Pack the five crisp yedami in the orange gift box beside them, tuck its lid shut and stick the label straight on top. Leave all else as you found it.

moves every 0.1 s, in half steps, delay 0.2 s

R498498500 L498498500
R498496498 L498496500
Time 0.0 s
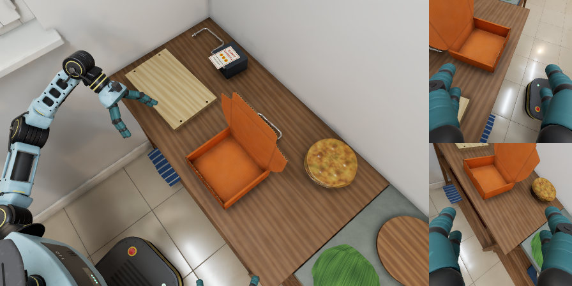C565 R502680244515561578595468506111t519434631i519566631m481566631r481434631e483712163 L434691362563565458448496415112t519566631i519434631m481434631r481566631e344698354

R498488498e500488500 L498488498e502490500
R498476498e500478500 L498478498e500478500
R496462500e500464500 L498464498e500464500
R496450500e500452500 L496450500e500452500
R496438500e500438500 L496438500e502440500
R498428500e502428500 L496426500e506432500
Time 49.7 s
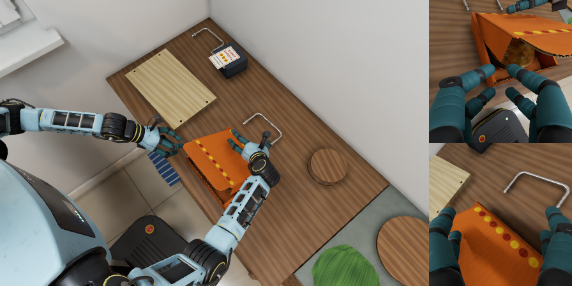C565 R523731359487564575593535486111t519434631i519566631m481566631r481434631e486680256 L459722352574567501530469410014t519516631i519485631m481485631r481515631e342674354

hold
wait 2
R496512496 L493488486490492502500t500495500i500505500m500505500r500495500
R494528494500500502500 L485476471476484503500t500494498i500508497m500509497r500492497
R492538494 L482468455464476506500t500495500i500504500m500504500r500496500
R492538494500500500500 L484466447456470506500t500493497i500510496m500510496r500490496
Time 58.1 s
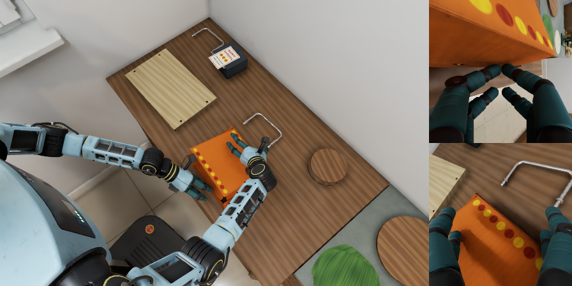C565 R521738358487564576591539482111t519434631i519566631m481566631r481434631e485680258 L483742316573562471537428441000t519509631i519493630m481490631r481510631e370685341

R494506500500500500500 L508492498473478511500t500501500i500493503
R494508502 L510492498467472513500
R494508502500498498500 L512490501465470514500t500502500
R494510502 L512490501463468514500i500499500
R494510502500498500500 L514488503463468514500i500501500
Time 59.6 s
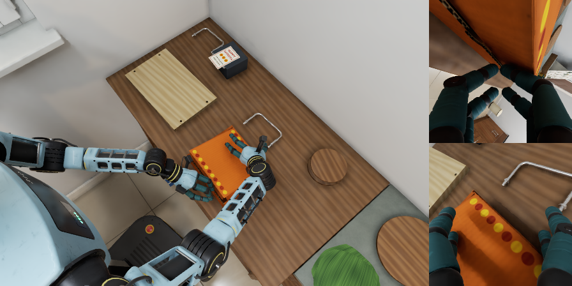C565 R521741360486564576593534488111t519434631i519566631m481564631r481430629e485678262 L486740314572562470567426507001t518507630i519490631m481490631r481510631e372689329

Rr500509504
Rm500500501r500510504 L500494504t501508502
R494514502500498494500r500510504 L492494496t501508503
R494516502500498492500m500499501r500511504 L480492489t501509503
R494516504500498492500 L471490481
R494514504500498490500r500512504 L467488478498498500500
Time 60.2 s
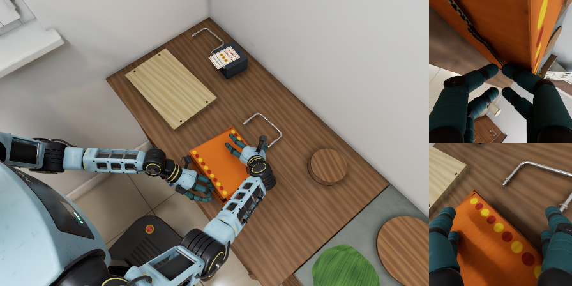C565 R521741360485564576593534489111t519434631i519566631m481568631r481431630e485678262 L486739314572562470567426509004t519510631i519490631m481490631r481510631e371689329

R494512504500496490500m500497501 L470482489494496502500t499499500
R494512504502494490500r500512504 L480472507488492505500t499495498
R496512504502494490500 L493464526482490507500t499494498
R496512504502494490500m500497501r500511504 L506464540480488507500
Rr500511504 L526472547
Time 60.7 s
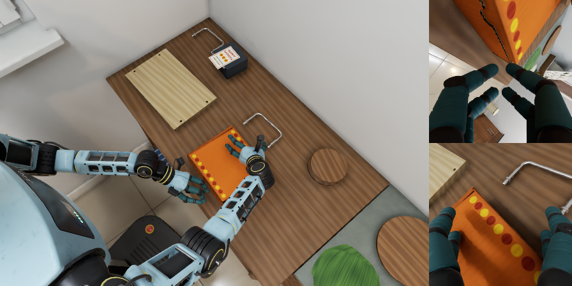C565 R521743361486564575595529493111t519434631i519566631m481566631r481433631e485677264 L480736312573562470567427513007t519513632i519490631m481490631r481510631e365690327

Rm500498501 L544482550490494504500
R500506500 L552496544496498502500
R502504498500502498500 L552508540
R504500496500506500500 L539526530
R506496496500508500500 L523538519
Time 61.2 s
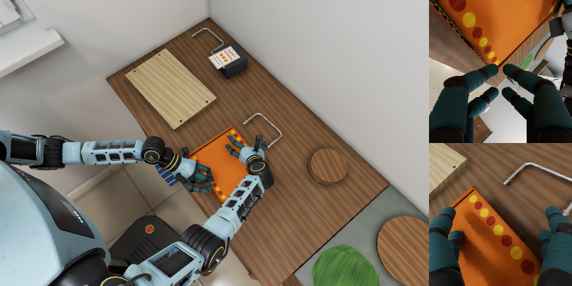C565 R521743361486564575596526495111t519434631i519566631m481565631r481434631e485677265 L487732321572562468569431522005t519511631i519490631m481490631r481510631e370688331

R508492494500508502500 L512546511
R508490494500508502500m500501500 L506544504
L502532502
R502494496m500502499r500504501 L498516500
R502488496500502500500r500501500 L496494498
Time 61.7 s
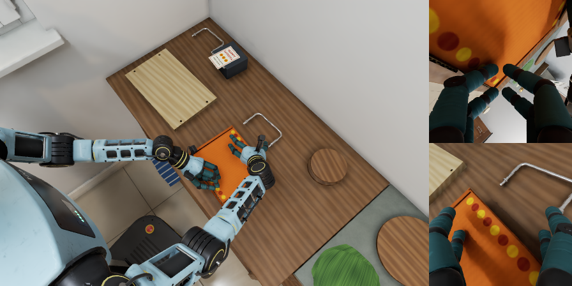C565 R522743361488565576596528491111t519434631i519566631m481565632r481440633e485677263 L492739324572561468569431522003t519510631i519491631m481490631r481510631e378687332

R502478496500502502500r500496499 L494474498i500494502
R502464496500504504500r500492498 L492450496i500493502
R500454494500504504500r500492497 L488432491i500497501
R506446496500504504500 L486422491e480504501
R516444505500504506500 L488424489i500501500e484504501
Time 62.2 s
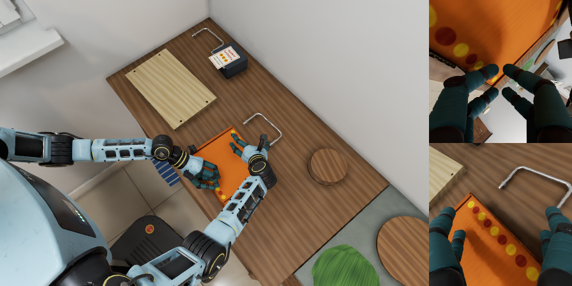C565 R523739360489565576595529489111t519434631i519566631m481566631r481438633e485678261 L491736324572562468569431522005t519510631i519489631m481490631r481510631e377687333

R525456513 L492444494
R527472519
R521484517
hold
hold
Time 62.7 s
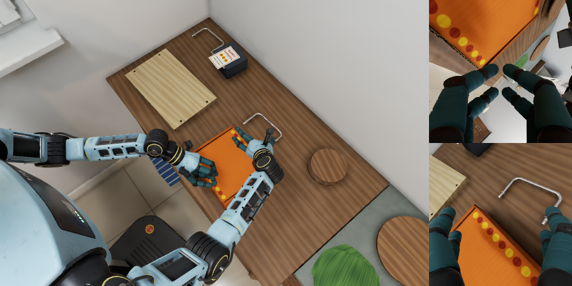C565 R527731362489564576594532487111t519434631i519566631m481566631r481434631e488678260 L490725323572562468569431522004t519510631i519490631m481490631r481510631e373688333

hold
hold
hold
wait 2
B502502496
B507508483
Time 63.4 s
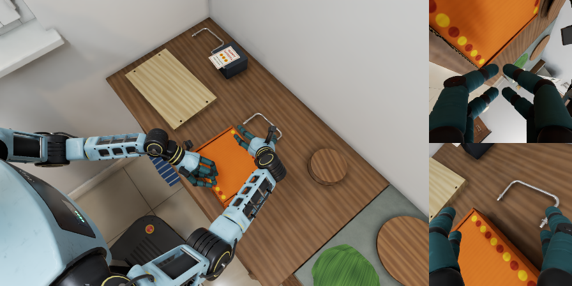C565 R528730363489564576594532487111t519434631i519566631m481566631r481434631e489676262 L490725323572562468569431522004t519510631i519490631m481490631r481510631e373688333

B515516466
B523523450
B529528439
B532530433
B531530434
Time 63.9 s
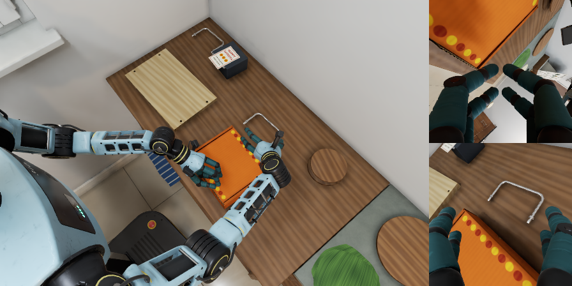C565 R536730358496564577592532478111t519434631i519566631m481566631r481434631e488676263 L494724322569562462570431516004t519510631i519490631m481490631r481510631e379687343

B528527440
B522522452
B515514468
B507506486
hold
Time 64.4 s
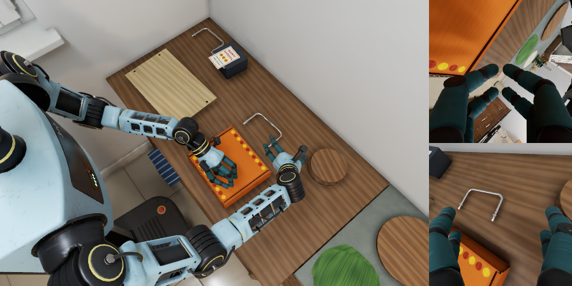C565 R554730348512565575585532459111t519434631i519566631m481566631r481434631e485676263 L505725321559562448572431500004t519510631i519490631m481490631r481510631e397688366

hold
hold
hold
hold
R498500502
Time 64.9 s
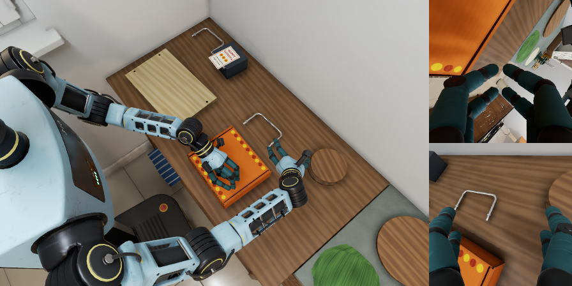C565 R556730345514564575584532457111t519434631i519566631m481566631r481434631e485676263 L506724320558562446572431498004t519510631i519490631m481490631r481510631e400688368

hold
hold
hold
hold
hold
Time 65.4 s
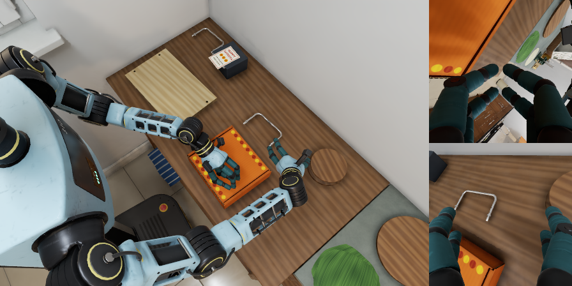C565 R556730345514564575584532457111t519434631i519566631m481566631r481434631e485676263 L506725320558562446572431498004t519510631i519490631m481490631r481510631e400688368

L495500520502498500500t500505500i500494500m500494500r500506500
L490500542504494500500t500513500i500487500m500487500r500513500
L480502579506490500500t500512500
L475502613510486500500
L472504639512482501500
L469504653514480501500
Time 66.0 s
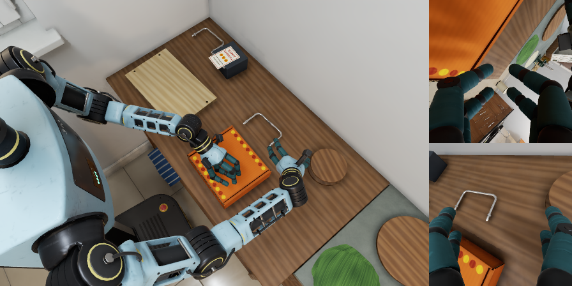C565 R556730345514564575584532457111t519434631i519566631m481566631r481434631e485676263 L505725325559563449572431499023t519520631i519481631m481481631r481519631e398687370

L467504659514478501500
L467504661514478499500
L467504661514478499500
L469504661514478499500
L469504661514478501500e464476542
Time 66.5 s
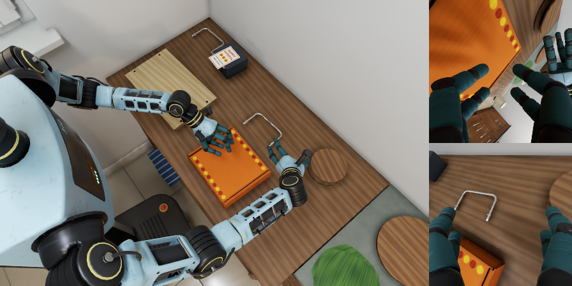C565 R556730346514564575584532457111t519434631i519566631m481566631r481434631e485676263 L500726355564567462573431503030t519523631i519477631m481477631r481523631e388684382

L469504661514478501500e470476539
L469504661514478501500e474474535
L467504661516478501500e478474535
L467504661516478501500
L467504661516478501500
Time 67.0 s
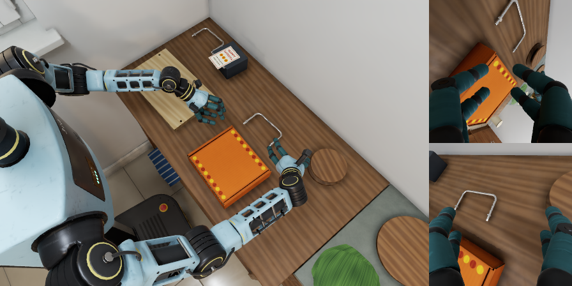C565 R556730346514564575584532457111t519434631i519566631m481566631r481434631e485676263 L494727387569569478572431507030t519523631i519477631m481477631r481523631e380680391

L469504661514478501500
L469504661514478501500
L467504661516478501500
L467504659516478501500
L467504655516478501500
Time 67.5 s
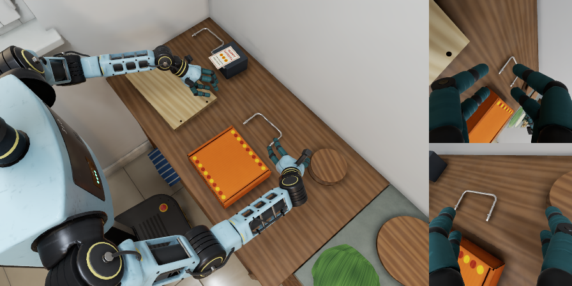C565 R556730346514564575584532456111t519434631i519566631m481566631r481434631e485676263 L488728419570571494571430511030t519523631i519477631m481477631r481523631e378674397

L471504643514480501500
L477504615512484501500
L482502583508488500500
L490500548506492500500
L495498522
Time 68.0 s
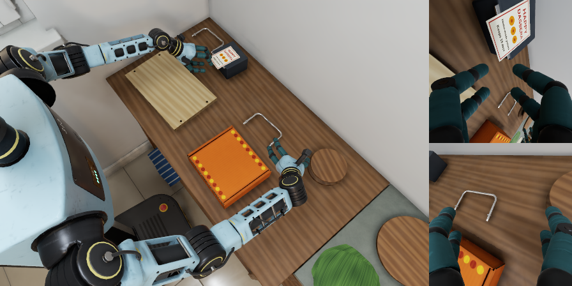C565 R556730346514565575584532456111t519434631i519566631m481566631r481434631e485676263 L482729448570571510570429514030t519523631i519477631m481477631r481523631e382671401

hold
L498498500
hold
hold
hold
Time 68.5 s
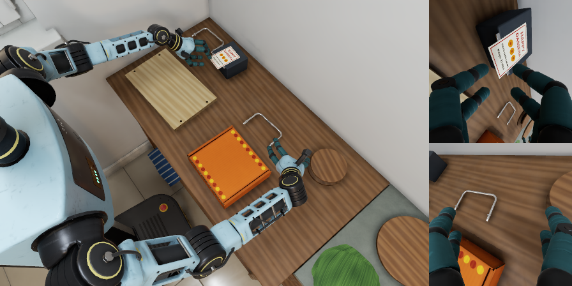C565 R556730346514565575584532456111t519434631i519566631m481566631r481434631e485676263 L481730455569571514569429514030t519523631i519477631m481477631r481523631e384670402

hold
L498496494
hold
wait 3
L508508500
L518520503
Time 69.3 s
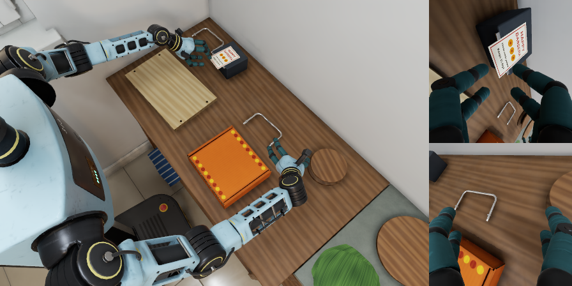C565 R556730346514564575584532456111t519434631i519566631m481566631r481434631e485676263 L481729455569571514569429514030t519523631i519477631m481477631r481523631e383670402

L528532507
L534536512
L536538512500498500500
L536538512
L532536509
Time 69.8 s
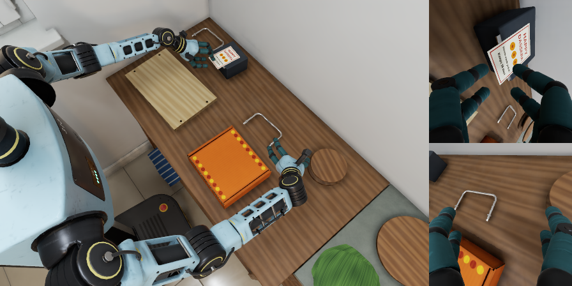C565 R556730346514565575584532456111t519434631i519566631m481566631r481434631e485676263 L485734456570571514569429514030t519523631i519477631m481477631r481523631e390670401

L528532507
L520522501
hold
hold
L498498498
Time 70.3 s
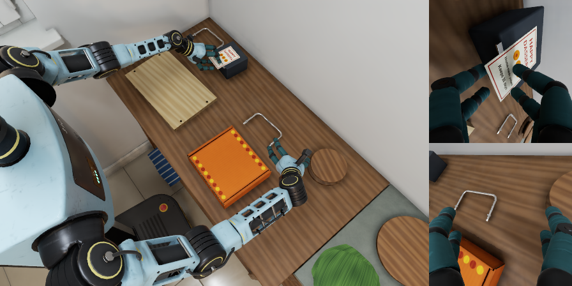C565 R556730346514565575584532456111t519434631i519566631m481566631r481434631e485676263 L491741459570570514569429515030t519523631i519477631m481477631r481523631e407667399

hold
hold
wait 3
L496496496
hold
hold
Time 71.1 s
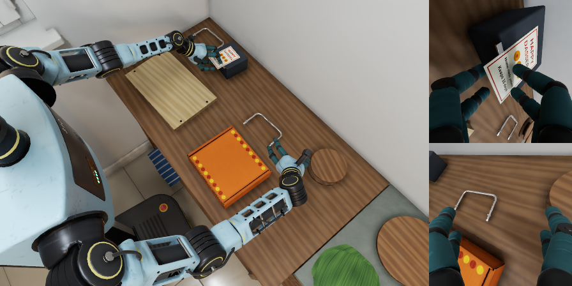C565 R556730346514564575584532456111t519434631i519566631m481566631r481434631e485676263 L491742459569571514569429515030t519523631i519477631m481477631r481523631e409667399

L496496496
hold
hold
hold
Lt500494500i500505500m500505500r500495500
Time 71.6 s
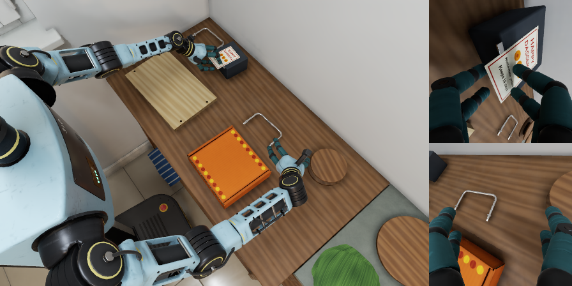C565 R556730346514564575584532456111t519434631i519566631m481566631r481434631e485676263 L491742458569571514569429515030t519523631i519477631m481477631r481523631e408667399

hold
Lt500494500i500505500m500505500r500495500
Lt500494500i500505500m500505500r500495500
Lt500494500i500505500m500505500r500495500
Lt500494500i500505500m500505500r500495500
Lt500494500i500505500m500505500r500495500
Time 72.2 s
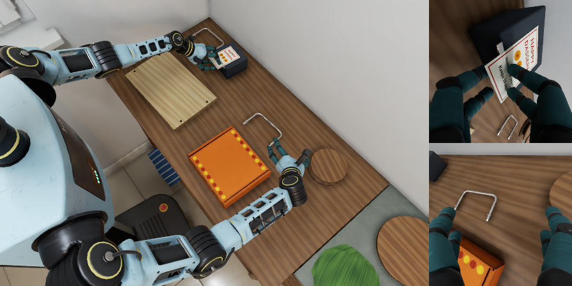C565 R556730346514564575584532456111t519434631i519566631m481566631r481434631e485676263 L491742458569571514569429515016t519515631i519483631m481483631r481517631e408667399

Lt500500499i500505500m500505500r500495500
Li500505500m500505500r500495500
Lt500501499i500506500m500505500r500495500
Li500506500m500505500r500499500
Li500502499m500501499r500497499
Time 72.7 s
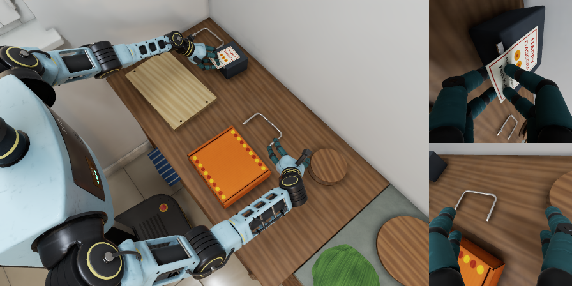C565 R556730346514564575584532457111t519434631i519566631m481566631r481434631e485676263 L491742458569571514569429515008t519513631i519488632m481490631r481511632e408667399

Lt500497499i500505497m500506497r500492497
Lt500493497i500508495m500511494r500487494
Lt500492497i500511495m500514494r500485493
L498498496i500509496
Lm500512495
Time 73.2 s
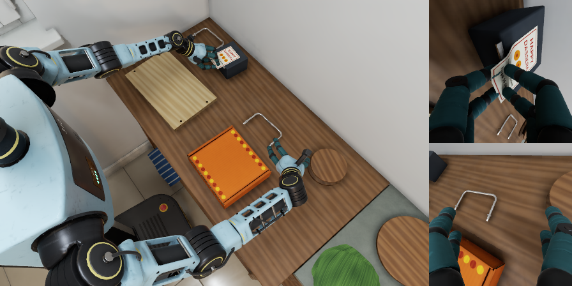C565 R556730346514564575584532457111t519434631i519566631m481566631r481434631e485676263 L491741458570570514569429515001t519511630i519493630m481492630r481510631e408667399

Lm500510495
hold
hold
L502486498
L508470502
L514450507
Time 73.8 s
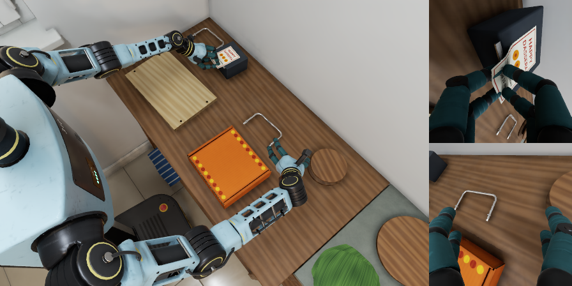C565 R556730346514564575584532456111t519434631i519566631m481566631r481434631e485676263 L491741458570570515569429515000t519510630i519494630m481493630r481509631e408667399

L520436511i500509496
L525420513t500499499
L525414513i500512494m500507497
L527408515i500510495
L528404511t500497499i500507496
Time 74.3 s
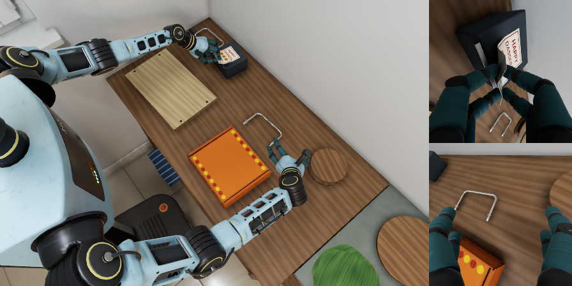C565 R556730346514564575584532457111t519434631i519566631m481566631r481434631e485676263 L494732460569571514569429515000t519507629i519494630m481496628r481507630e405666401

L522402499i500506497m500507497e493482516
L519404483
L510420464
L502442452
L498466458
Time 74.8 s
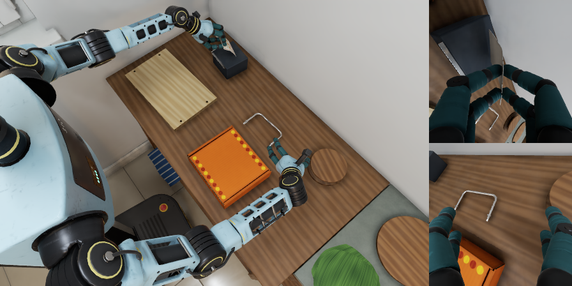C565 R556730346514565575584532457111t519434631i519566631m481566631r481434631e485676263 L499715462569571515569429515000t519508629i519495629m481495629r481507630e403662405

hold
hold
hold
L498498496
hold
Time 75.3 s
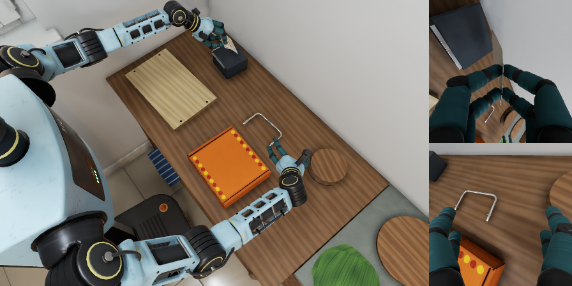C565 R556730346514564575584532457111t519434631i519566631m481566631r481434631e485676263 L500707456569571515569429515000t519508629i519495629m481495629r481507630e397663406

hold
B498494505
B496484514
B493472525
B491461534
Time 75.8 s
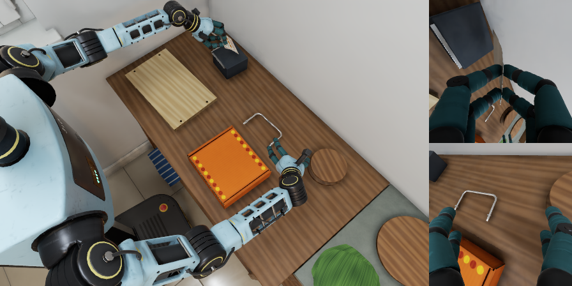C565 R556730346514565575584532457111t519434631i519566631m481566631r481434631e486676263 L499708456569571515569429515000t519508629i519495629m481495629r481507630e396663405

B488451542
B487444549
B486438554
B486435557
B486434558
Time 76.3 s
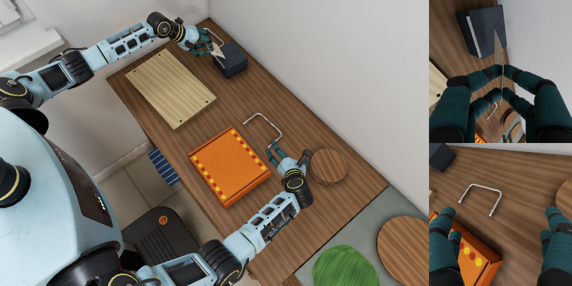C565 R554730344504564576589532468111t519434631i519566631m481566631r481434631e496676253 L484707446567571524566429524000t519508629i519495629m481495629r481507630e388663383

B486435557
B486438554
B487444549
Li500505498r500488494 B489452542
B491461534
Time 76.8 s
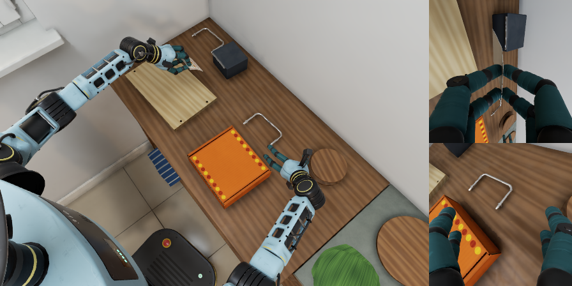C565 R553730343488564576594532487111t519434631i519566631m481566631r481434631e514676242 L463707428560571537560429537000t519508629i519495629m481495629r481507630e383663347

Lm500506498 B493472525
B496484515
hold
Lm500507497
hold
